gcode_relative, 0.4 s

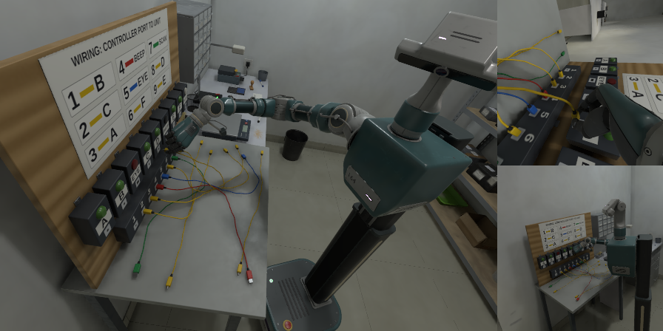R 600 -387 1002, 67 -26 -69, 37 93 0, 3, tips 16 34 124, 16 57 126, 7 45 63, -10 43 56, -22 42 51. Base. Camera 610 337 1562, -32 -69 -65, -94 30 15

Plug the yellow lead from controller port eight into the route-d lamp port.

G91 G1 X10.1 Y-5.1 Z1.4 A0.0 B0.0 C0.0 S0.0
